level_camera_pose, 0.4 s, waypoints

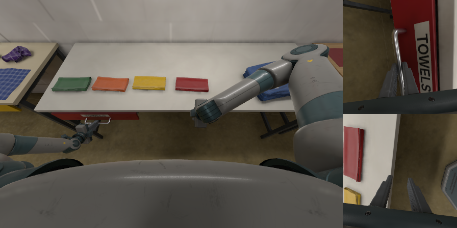R 136 614 322, 1 90 43, -2 43 -90, 39. L -561 831 360, -1 61 79, 0 -79 61, 14. Base. Head 0 62. Camera 1546, 0 88 47, 100 0 0
R534654330501590543498543410039 L360708340499561579500421561014 B500500500 E500500

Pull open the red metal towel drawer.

R534654331 L360708301499561579500421561000
